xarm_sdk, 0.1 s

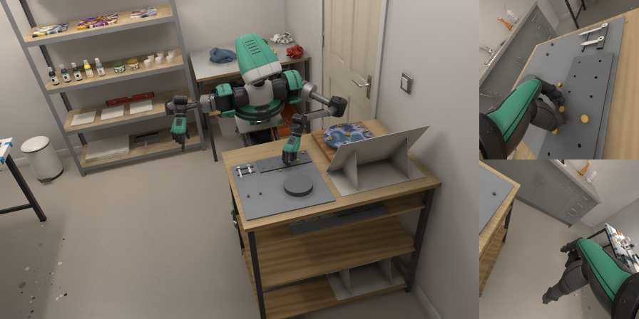R 400 -475 177, -1 0 -100, 94 -35 0, 70, tips 15 -12 123, 16 102 125, 6 44 74, -10 40 66, -22 39 60. L 543 26 31, -1 0 -100, -70 71 1, 23, tips 15 -28 124, 24 -66 126, 6 -67 126, -10 -40 66, -21 -39 59. Base. Camera 2097 -416 1246, -80 10 -59, 21 97 -12
right.set_servo_cartesian([399.7, -475.1, 177.3, -179.8, 0.3, 69.8])
right.set_gripper_position(621)
right.move_thumb(15.3, -12.0, 123.1)
right.move_index(15.5, 102.4, 124.8)
right.move_middle(6.3, 43.8, 74.2)
right.move_ring(-9.7, 39.8, 66.5)
right.move_little(-21.6, 39.1, 60.1)
left.set_servo_cartesian([543.2, 26.3, 30.9, 179.6, -0.1, -135.2])
left.set_gripper_position(205)
left.move_thumb(14.9, -28.0, 124.3)
left.move_index(23.9, -65.9, 125.6)
left.move_middle(5.9, -66.5, 125.6)
left.move_ring(-9.7, -40.1, 66.2)
left.move_little(-21.5, -39.1, 59.2)
base.move(0.0, 0.0, 0.0)

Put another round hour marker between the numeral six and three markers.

right.set_servo_cartesian([399.8, -475.0, 177.2, -179.8, 0.3, 69.8])
right.set_gripper_position(618)
right.move_thumb(15.7, -11.6, 123.1)
right.move_index(15.4, 105.3, 123.7)
right.move_middle(6.2, 43.9, 73.9)
right.move_ring(-9.7, 39.9, 66.4)
right.move_little(-21.4, 39.1, 60.0)
left.set_servo_cartesian([543.1, 26.4, 30.5, 179.6, -0.1, -135.2])
left.set_gripper_position(134)
left.move_thumb(14.8, -31.8, 124.2)
left.move_index(23.9, -59.6, 125.6)
left.move_middle(5.9, -62.5, 125.1)
left.move_ring(-9.8, -40.5, 65.7)
left.move_little(-21.3, -39.0, 59.0)
base.move(0.1, 0.0, 0.0)
